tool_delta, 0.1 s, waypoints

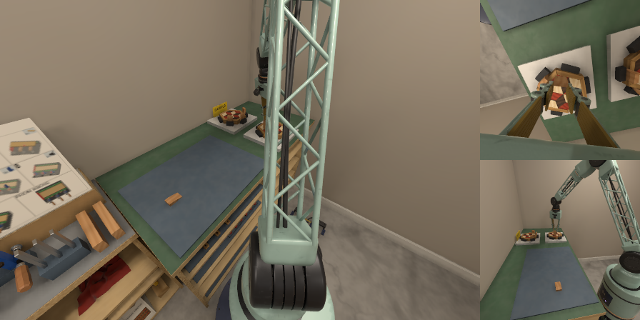R 169 452 897, 14 98 15, -48 -7 87, 34. Base. Head -52 41. Camera 601, 0 66 75, 100 0 0

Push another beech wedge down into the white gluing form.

R400506521504509507490 B500500500 E504502
